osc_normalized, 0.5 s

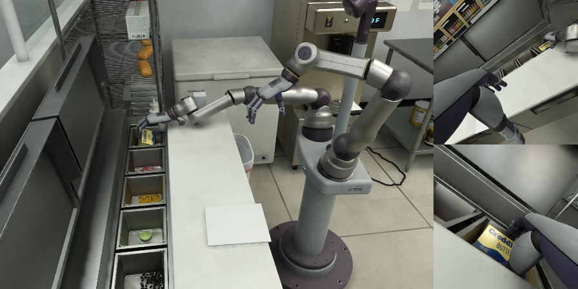R 872 -35 79, 43 9 -90, 89 12 44, 58, tips 17 13 137, 26 88 138, 6 88 138, -15 88 133. L 376 272 370, 0 0 -100, -98 -21 0, 106, tips 17 12 136, 28 -115 137, 5 -116 138, -18 -116 134. Camera 593 1390 1008, -3 -82 -56, -100 3 0

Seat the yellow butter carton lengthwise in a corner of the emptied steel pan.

[0.003, -0.002, -0.008, 0.000, 0.000, 0.000, 0.20, 0.001, -0.049, 0.016, 0.004, 0.035, 0.005, 0.000, 0.025, 0.008, -0.001, 0.009, 0.002, 0.000, -0.001, 0.000, 0.000, 0.000, 0.000, -1.00, 0.000, 0.000, 0.000, 0.000, 0.000, 0.000, 0.000, 0.000, 0.000, 0.000, 0.000, 0.000]
